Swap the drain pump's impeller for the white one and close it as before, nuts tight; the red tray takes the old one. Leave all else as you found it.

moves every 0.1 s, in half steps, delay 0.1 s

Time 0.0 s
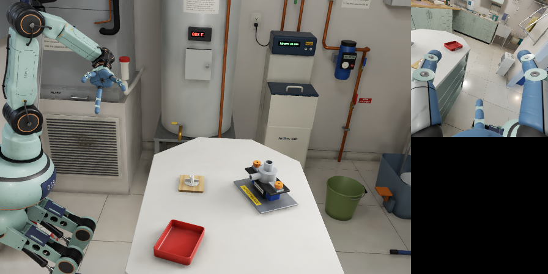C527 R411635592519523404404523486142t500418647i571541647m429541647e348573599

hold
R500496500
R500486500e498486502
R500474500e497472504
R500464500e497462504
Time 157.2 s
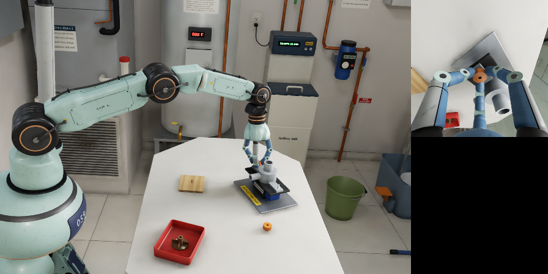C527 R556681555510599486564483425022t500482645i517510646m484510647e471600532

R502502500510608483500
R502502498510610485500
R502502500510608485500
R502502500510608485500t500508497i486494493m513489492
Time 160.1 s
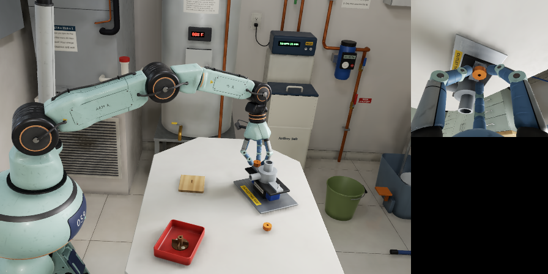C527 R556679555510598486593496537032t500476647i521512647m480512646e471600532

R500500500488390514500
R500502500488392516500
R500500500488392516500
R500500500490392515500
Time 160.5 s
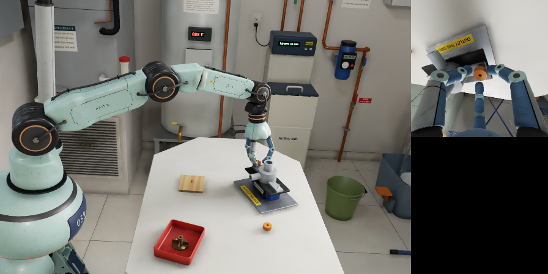C527 R556679555510598485535510593033t500476647i521512647m479512646e471600532

R500500500490392515500
R500500500488392514500
R500500500488390514500
R500500500488390516500
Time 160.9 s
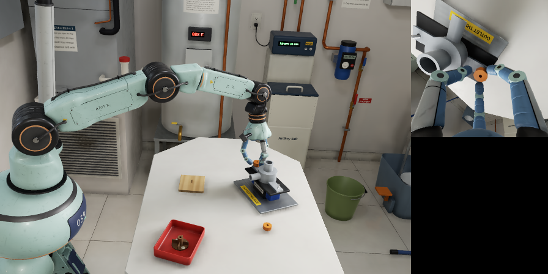C527 R556679555510598486455517587033t500476647i521512647m479512646e471600532

R500502500488390516500
R500504500490392515500
R500504500490400513500
R500502500493438507500
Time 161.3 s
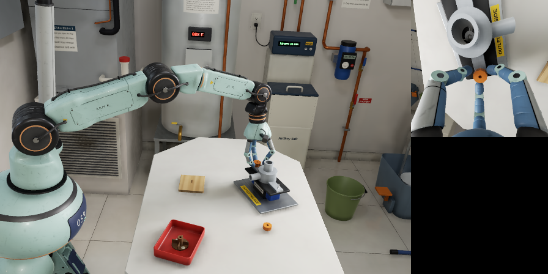C527 R556680555510598486404513523033t500476647i522512647m479512646e471600532

R500502500497478504500
R500500500
R500500500500500500500
Rt500505500i494497499m504498500
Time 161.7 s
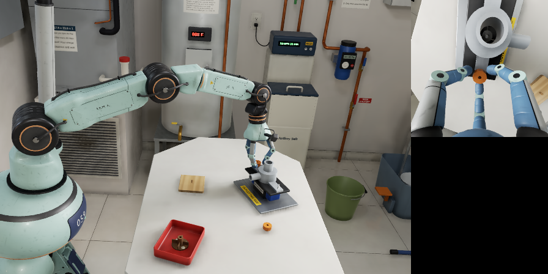C527 R556680555510598486401509495033t500476647i521512647m479512646e471600532

R500502500
R500504500t500505500
R500504500500502500500t500505500i496498500m500501500
R500502500500504500500t500502499i498499499m502499499
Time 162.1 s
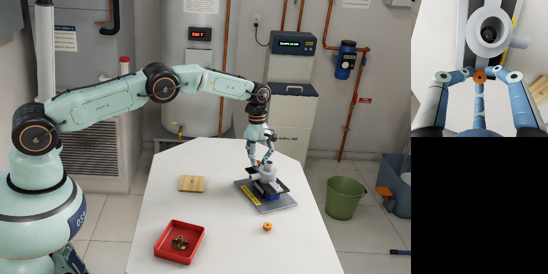C527 R556680555510598486401510495025t500480647i517510647m481511646e471600532

R500502500500508498500t500505497i493496496m508496496
R500502500502516498500t500509495i488494493m513492494
R500500500505530497500t500507497i490496496m510494496
R500500500505550493500
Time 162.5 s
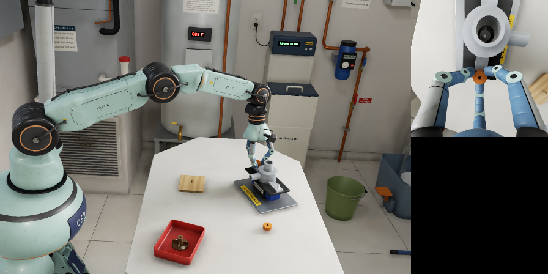C527 R556681555510598486401510502022t500482646i517508646m483511646e471600532

R500500500508576489500m508494496
R500500500510596487500i490497496
R500500500510606485500
R500500500510608483500t500508496i488497495m510493495
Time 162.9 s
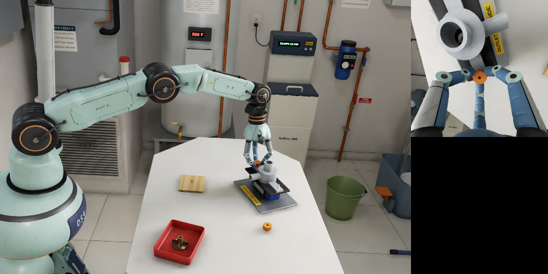C527 R556681555510599486417516554022t500482646i517508646m483511646e471600532

R502500502512608484500t500507497i489497496m509493496
R502500502512606486500t500508497i488497496m510492495
R504500501512610486500t500509496i487497495m511491494
R504502501510608483500t500510495i486496494m512491493
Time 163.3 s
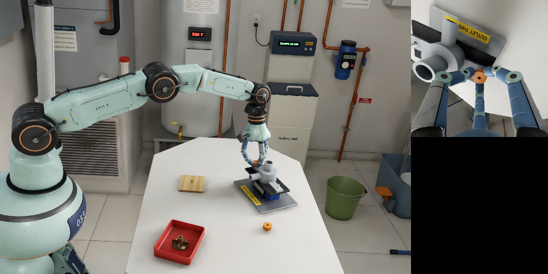C527 R556681555510599486484516597021t500482646i516508645m483510646e471600532

R504502501510606483500
R504500499510606483500
R504500499510608483500i487497495
R504502499512610484500
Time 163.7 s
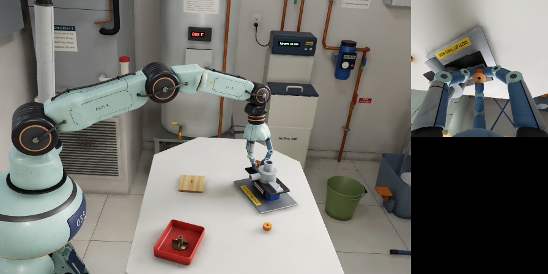C527 R555681555510598486561505579021t500482646i516507645m483510646e471600532

R504502499512606484500
R505500497510608483500
R505500497510610485500
R505502497510608485500
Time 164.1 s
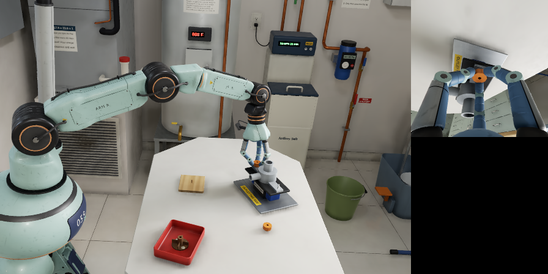C527 R556681555510599486599491508021t500482645i516508645m483510646e471600532

R505502497510608483500i486498494m513491492
R503502496510608483500
R503502496510608483500
R503502494510608483500t500508498i485497494
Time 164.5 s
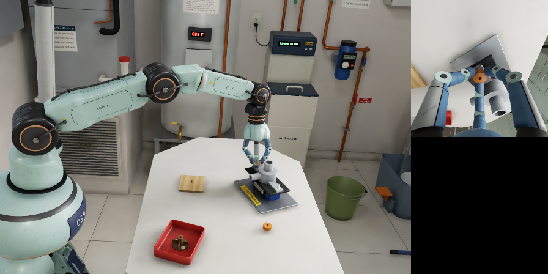C527 R556681556510599486572484433021t500483645i516509646m483510646e471601532

R503502494510608483500
R503502494510606485500
R501502496510610485500
R501502496510608485500
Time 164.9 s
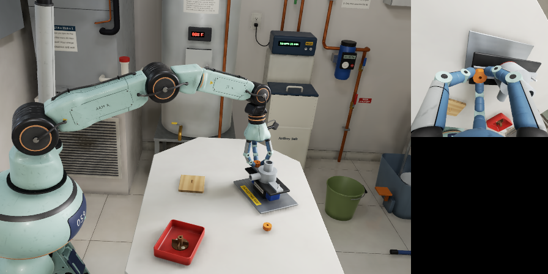C527 R556681556510599486498487401021t500483646i516509647m483510646e471600532

R501504496510606485500
R501504496508600487500
R500502498505562491500
R500502498501522496500t500509496i485497493m512492495
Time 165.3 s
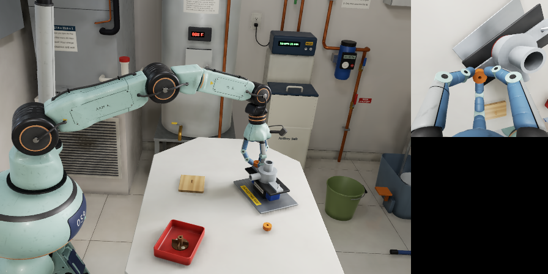C527 R556681555510599486427498432021t500482646i516509647m483509645e471601532

hold
hold
R500502498498496500500t500507497i489497495m509494496
R500500500498490502500t500502499i496499498m503498499
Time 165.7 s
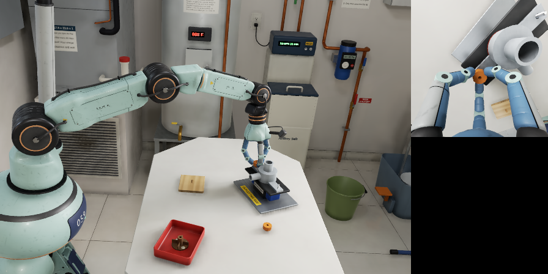C527 R556681555510598486420500439021t500482646i516509647m483510645e471600532

R500496500497476504500t500499500i501500500m499500500
R500494500495458505500t500497500i503501500m498502500
R500494500493430509500t500496500i504502500m497502500
R500496500490408513500
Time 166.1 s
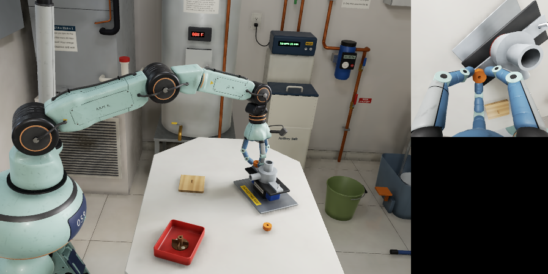C527 R556680555510598486433496426025t500480647i517510647m480510646e471600532

R500498498488400512500
R500500500490400513500t500498500i502501500m501501500
R500500500490398515500m501500501
R500502500488398514500m501500501
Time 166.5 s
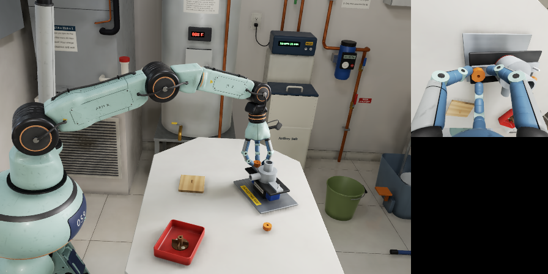C527 R556679555510598486499486401031t500477647i520512647m479512646e470600532

R500502500488398514500m500500501
R500500500490398515500
R500500500490398515500
R500500500490398515500
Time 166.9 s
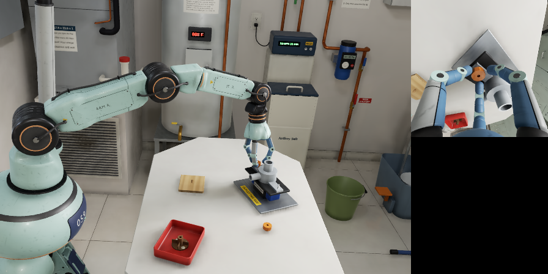C527 R556680555510598486570483431033t500476647i521512647m479512647e471600532

R500500500490398515500
R500500500490398515500
R500500500488398514500
R500500500488398514500
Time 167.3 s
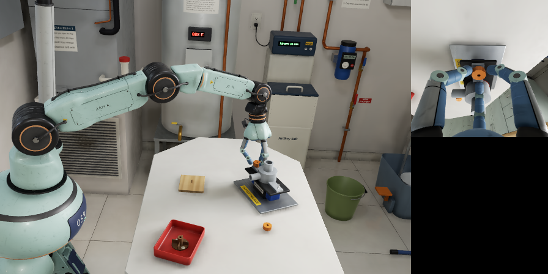C527 R556679555510599486599490501033t500476647i521512647m479512647e471600532

R500500500490398515500
R500500500490398515500
R500500500490400513500
R500500500490398513500
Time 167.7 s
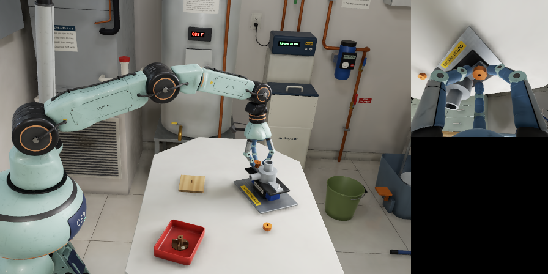C527 R556680555510598486571503571033t500476647i521512647m479512647e471600532

R500500500488398514500
R500500500488398514500
R500502500490398515500
R500502500490400515500
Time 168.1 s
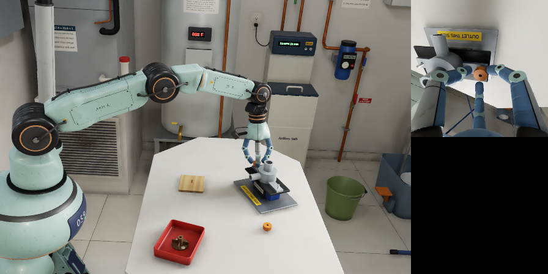C527 R556680555510598486500515599033t500476647i521512647m479512647e471600532

R500504500488398514500
R500504500490406513500
R500502500495442507500
R500500500498478502500
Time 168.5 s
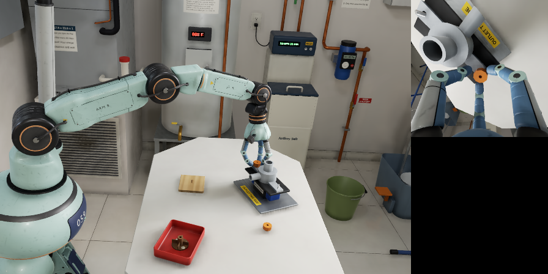C527 R556680555510598486432517571033t500476647i521512647m479512647e471601532

hold
hold
R500502500500502500500t500505500i495497500m505498500
R500504500
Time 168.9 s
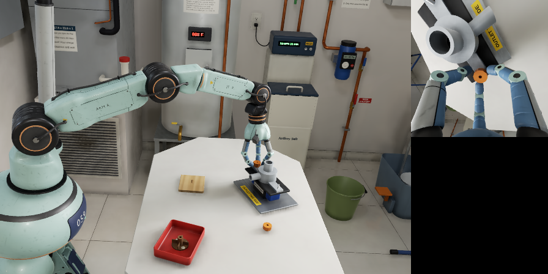C527 R556680555510598486425517564033t500476647i521512647m479512647e471600532

R500504500500502500500t500505500i495497500m505497500
R500502500500504500500t500505500i499500500m502499500
R500500500502508498500t500501500i498499499
R500500500502514498500t500504498i492496497m507496497
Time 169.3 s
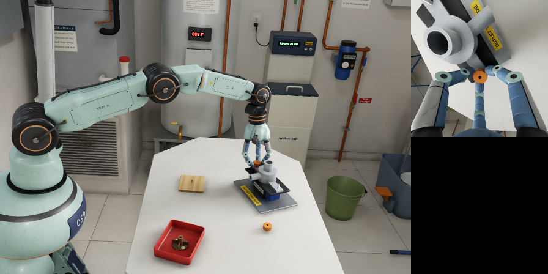C527 R556681555510598485427517566024t500481647i518510647m483510647e471600532

R500502500503530496500t500508496i487493494m512493494
R500502500505550493500t500511495i484492492m515491492
R500500500508572489500
R500500500510586489500m513492493
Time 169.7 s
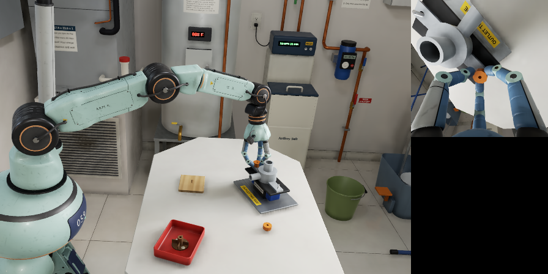C527 R556681555510598486444518581022t500482646i518508647m484510647e471600532

R502500500510594487500i484494493
R502500500510596487500
R502500500510594485500
R502500500510594485500
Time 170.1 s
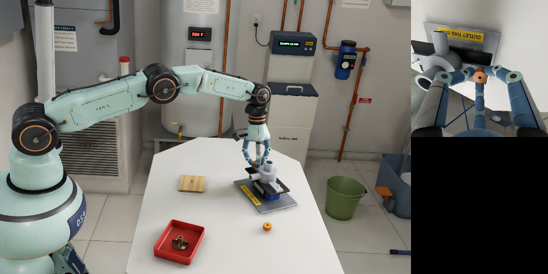C527 R556681555509598485510514599022t500482646i518508646m484510647e471601532

R502500502510596485500
R504502501510596485500
R504502501510594485500
R504502501510596485500
